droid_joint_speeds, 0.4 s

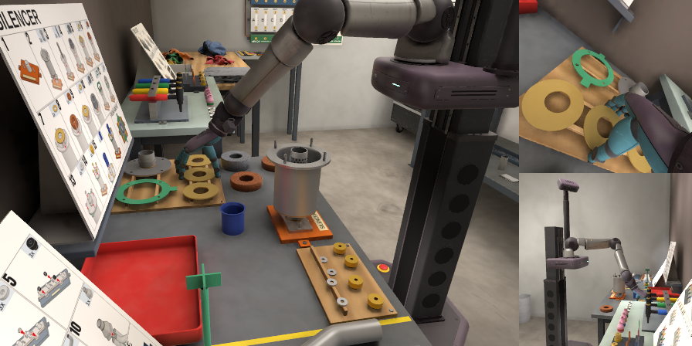R joints -25 90 -50 86 -42 -41 85, 630 -71 16, 0 0 -100, 100 -3 0, 88, tips 15 -5 125, 21 99 126, 4 98 125, -12 95 122, -28 95 107. Torso joints 779. Base. Camera 601 894 469, -14 -90 -42, -99 14 2

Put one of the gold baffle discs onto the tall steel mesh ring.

[-0.21, -0.28, -0.08, 0.35, -0.13, -0.06, 0.06, 0.26, 0.001, 0.016, 0.000, -0.003, -0.012, 0.001, 0.000, -0.008, 0.000, 0.000, 0.000, 0.000, 0.000, 0.000, 0.000, 0.004, 0.000, 0.000, 0.000]
